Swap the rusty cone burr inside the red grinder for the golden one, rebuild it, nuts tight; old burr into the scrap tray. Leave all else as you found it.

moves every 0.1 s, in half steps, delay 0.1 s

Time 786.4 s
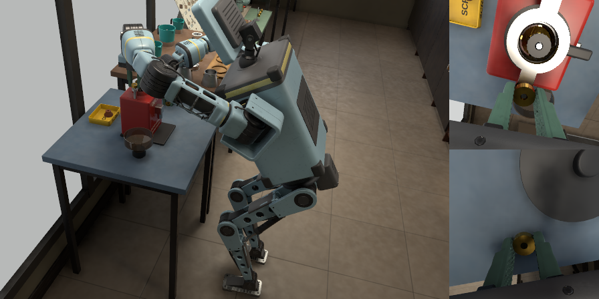C536 R455772699500600500403500523025e517699739 L429710624500600500592500460026e461665554

L500506500500622498500
L498506500498622499500e496514501
L498506500498620499500
L498506500498620499500
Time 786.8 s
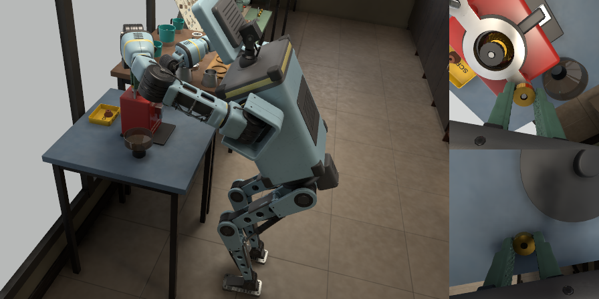C536 R455773699500600500403500523025e517699739 L429710624500600500526501404026e460668554

L498506500498620499500
L498506500498620499500e497512503
L498506500498622499500
L499506502498622500500
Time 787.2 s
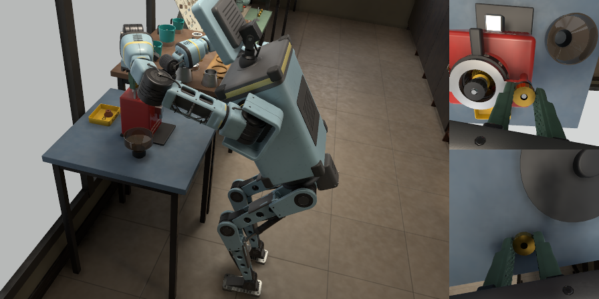C536 R455772699500600500403500523025e517699739 L429710624500600500442500418026e458672554

L499506502498620500500e496514501
L499506502500620500500
L499506502500622500500e496510501
L499506502498622500500
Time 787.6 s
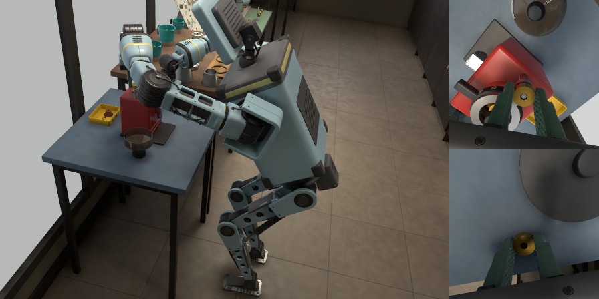C536 R455772699500600500403500523025e517699739 L429710623500600500400500494026e458674554

L500506502498620500500
L500506502498622499500e499508502
L500506502500622498500
L500506502500622498500
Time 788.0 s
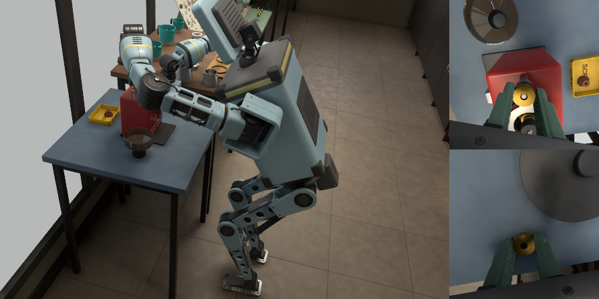C536 R455772699500600500403500523025e517699739 L429710623500600500432500574026e457676555

L500506502498620499500
L500506502498620499500e499506504
L502506501498622499500
L502506501498622499500
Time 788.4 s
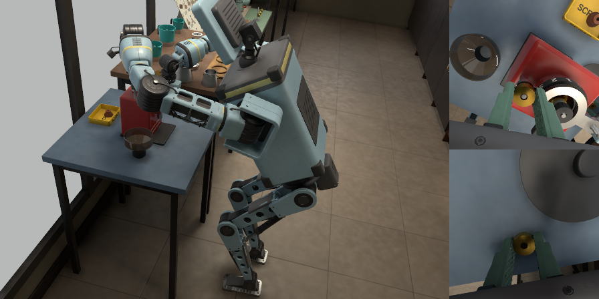C536 R455772699500600500403500523025e517699739 L429710624499600500514500599026e457678555

L502506501498620499500e499508502
L502506501498612499500
L500506502498572499500
L500504500498528499500
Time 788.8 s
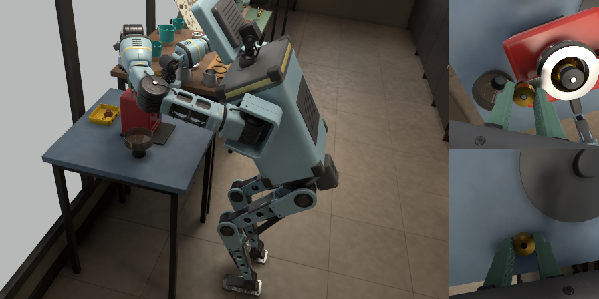C536 R455772699500600500403500523025e517699739 L429710624500600501582500557026e456679556

hold
L500504500500502500500
hold
hold
L500506500500454500510e503486495
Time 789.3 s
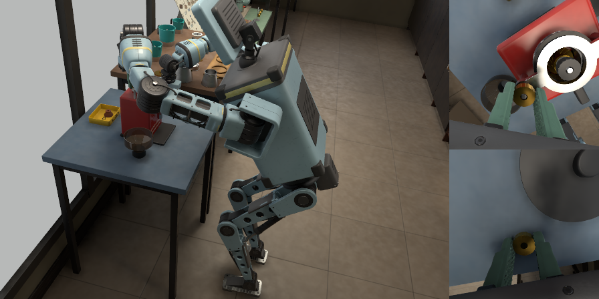C536 R455772699500600500403500523025e517699739 L429710624500600500585500553026e456679556

L500504500500406500507
L500504500500386500500
L500500500500382502500e502490500
L500500500500382502500
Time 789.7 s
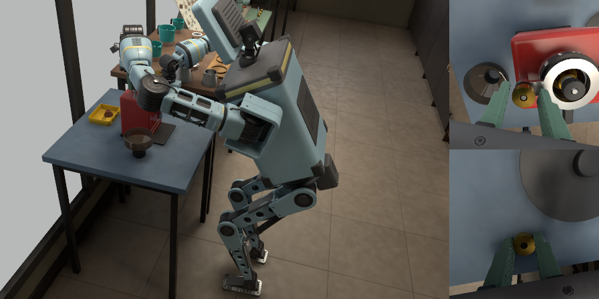C536 R455773699500600500403500523025e517699739 L429711624500600500534500594036e457677555

L500498500500382502500e503490497
L500500500500380500500
L500500500500380500500e504484501
L500500500500380500500
